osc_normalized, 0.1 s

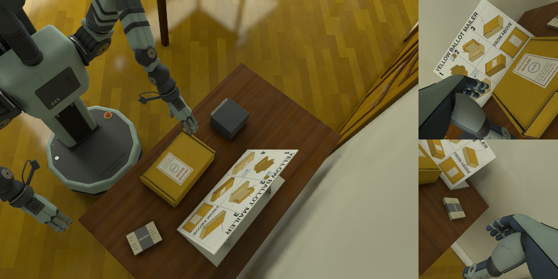R 476 -277 204, 14 1 -99, 99 9 14, 69, tips 13 -1 105, 18 80 105, 3 80 105, -10 80 102. L 526 202 176, 10 -1 -99, -99 6 -11, 81, tips 13 11 103, 18 -88 105, 3 -90 106, -11 -90 102. Base. Camera 870 -144 1184, -21 34 -92, 75 66 7

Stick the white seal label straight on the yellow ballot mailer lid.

[0.000, 0.000, 0.000, 0.000, 0.000, 0.000, -0.71, 0.000, 0.000, 0.000, 0.000, 0.000, 0.000, 0.000, 0.000, 0.000, 0.000, 0.000, 0.000, -0.052, 0.079, 0.029, -0.002, -0.007, -0.003, -1.00, 0.000, 0.000, 0.000, 0.000, 0.000, 0.000, 0.000, 0.000, 0.000, 0.000, 0.000, 0.000, 0.000, 0.000, 0.000]
